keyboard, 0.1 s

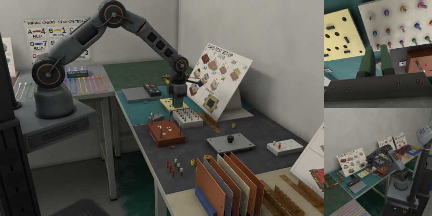R 67 492 1172, -1 100 0, 29 0 -96, 14. Base. Camera 557, 0 40 92, 100 1 0

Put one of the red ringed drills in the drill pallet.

> f3
